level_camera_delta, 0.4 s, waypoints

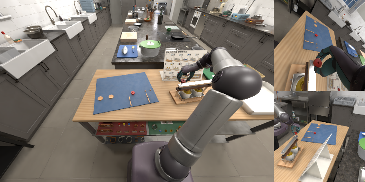R 341 449 511, 0 100 0, -97 0 25, 27, tips 15 25 124, 24 67 125, 6 66 125, -10 43 56, -22 42 51. Base. Head 0 48. Camera 1511, 0 74 67, 100 0 0

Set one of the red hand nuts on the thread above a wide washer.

R501512500500500500485t502518495i498489497m500493498r500499500l500500500
